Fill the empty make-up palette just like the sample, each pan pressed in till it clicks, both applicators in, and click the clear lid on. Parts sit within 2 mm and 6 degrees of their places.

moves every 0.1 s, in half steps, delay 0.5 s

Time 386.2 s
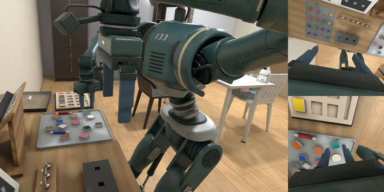C520 R439600478501600500573500569038e447518547 L490536340500600500463500593110e560490316

R500508500
hold
hold
R500500500500498500483
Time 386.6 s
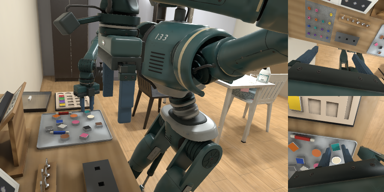C520 R439605478501600500573500569034e446520546 L490536340500600500463500593110e560490316

hold
hold
hold
hold
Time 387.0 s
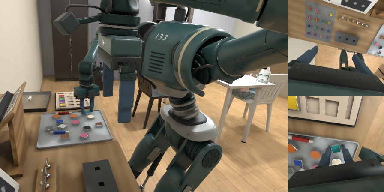C520 R439607478500600500573500569034e446521546 L490536340500600500463500593110e560490316

hold
R500488500
R498476501500502500500
R484462511500508500500
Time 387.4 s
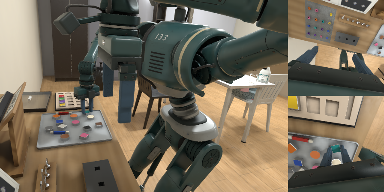C520 R439607478500600500572500569026e446521546 L490536340500600500463500593110e560490316

R465456525500514500500
R443470539500520500500
R428488552500524500500
R428500552500524500500
R437502547501524502500
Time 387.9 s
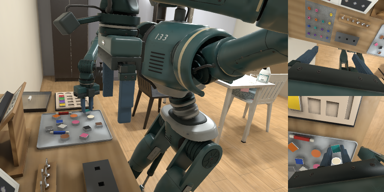C520 R438603478500600500573500568026e448519548 L490536340500600500463500593110e560490316

R448508538502526501500
R460514528502524499500
R475514515500516500500
R490512507
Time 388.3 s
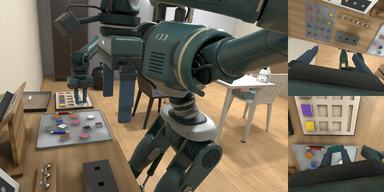C520 R425598487501600499583500556026e454518553 L490536340500600500463500593110e560490316

R497508503
hold
R500502500
R502502499500502500500
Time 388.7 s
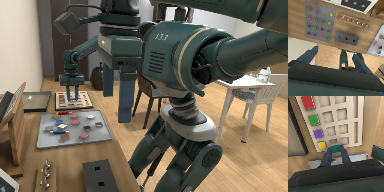C520 R415600495501600500592499540026e454519553 L490536340500600500463500593110e560490316

hold
R500500500500500500500
hold
hold
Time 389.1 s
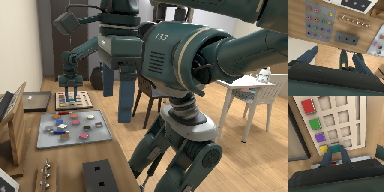C520 R414601496500600500592500539026e454519553 L490536340500600500463500593110e560490316

R499506498e494494495 Le501500502
R499512496
R497512497
R499512498
R500510500
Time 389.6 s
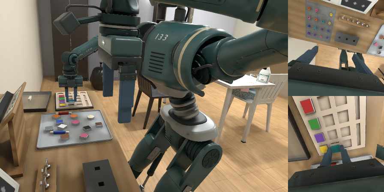C520 R414601495500600500592500538026e454519553 L490536340500600500463500593110e560490316

R500508500
R500512500
R500516500
R500518500
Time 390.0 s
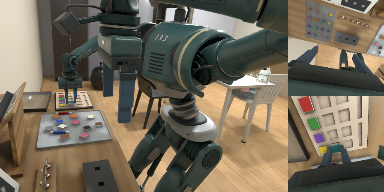C520 R414604495500600500592500538026e452519552 L490536340500600500463500593110e560490316

R500524500
R501524502
hold
hold
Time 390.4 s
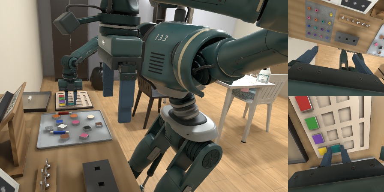C520 R414606495500600500592500538026e451519551 L490536340500600500463500593110e560490316

hold
R501512502
R501502502500500500510
R500500500500500500506
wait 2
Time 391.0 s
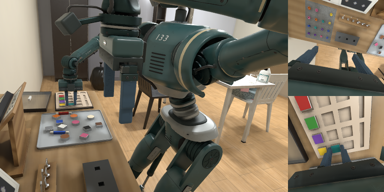C520 R414606495500600500592500539026e451519551 L491536340500600500463500593110e560490316

R500496500
R500488500
R499478498500498500506
R504472478500490500500
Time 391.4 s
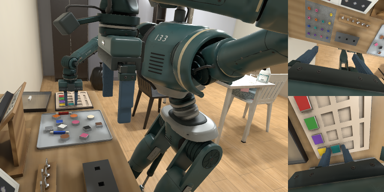C520 R414606495500600500592500539032e452519551 L490536340500600500463500593110e560490316

R508474454500482500500
R510484435500474500500
R513492421500468500500e453488451
R515498416500466500500
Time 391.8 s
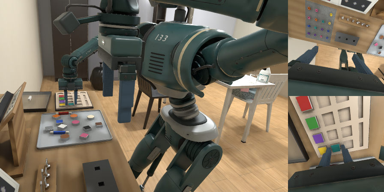C520 R414603495500600500592500539033e452519552 L490536340500600500463500593110e560490316

R513500415500466500500
R515502415500466500500
R515500416500466500500
R514500419500468500500
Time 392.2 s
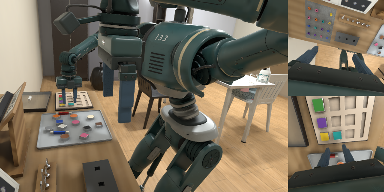C520 R416599481500600500583500556038e445517545 L490536340500600500463500593110e560490316

R512500419498468499500e466498426
R512500428498466499500
R511500438500466500500
R508502450500466500500
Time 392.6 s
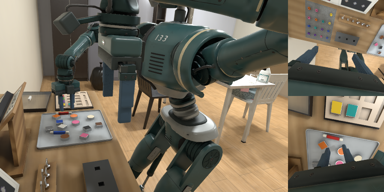C520 R419599462500600500566500575038e435517530 L490536340500600500463500593110e560490317

R505502459498468501500
R504502472498480501500
R504504484500492500500
R500504494
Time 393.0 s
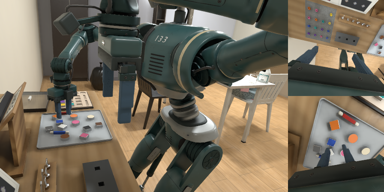C520 R422599446501600500545500589038e429516515 L490536340500600500463500593110e560490317

R499502496
hold
hold
hold
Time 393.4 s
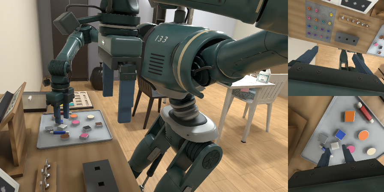C520 R423600440501600500530500595038e427517509 L490536340500600500463500593110e560490317

hold
hold
R502500501
hold
R501500502
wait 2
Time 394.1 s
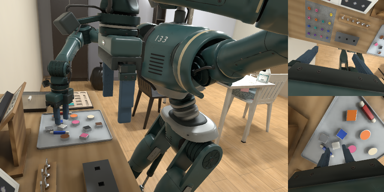C520 R423600439501600500530500595038e427517509 L490536340500600500463500593110e560490317

R500514500
R500528500500502500500
R500528500
R499520498
R500514500
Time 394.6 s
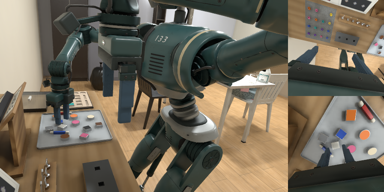C520 R423600440501600500530500595038e427517509 L490536340500600500463500593110e560490317

R498508501
hold
R500500500
R502500499500500500479
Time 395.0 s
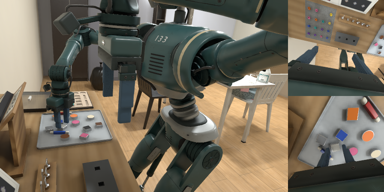C520 R423606439501600500531500595038e427520508 L490536340500600500463500593110e560490317

hold
hold
hold
hold
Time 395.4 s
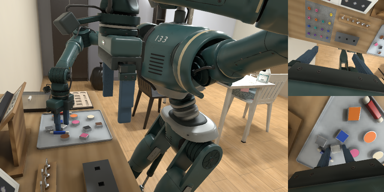C520 R423607440501600500531500595038e427521508 L490536340500600500463500593110e560490317

hold
R500488500
R499474504500502500500
R494462523500510500500
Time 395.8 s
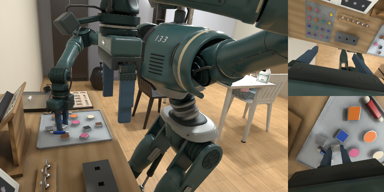C520 R423607440501600500531500595026e427521508 L490536340500600500463500593110e560490317

R489458543500518500500e512470551
R487470570500526500500 Le499498498
R482488590500530500500e533490584
R479500602502532499500e541500590
R479498600502534499500e543498583
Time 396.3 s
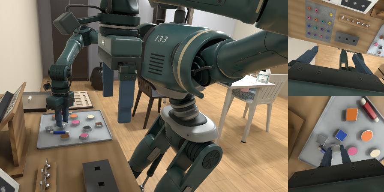C520 R423602442500600500534500594026e427518511 L490536340500600500463500593110e560490317

R479500602500534500500
R479502602500532500500
R479504602502532499500
R478500598502532499500
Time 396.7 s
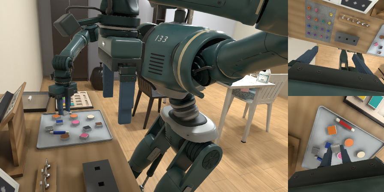C520 R419598460500600499553500585026e434516528 L490536340500600500463500593110e560491317

R481500593500532500500
R483502584500534500500
R486508567502534499500
R489514549502530499500
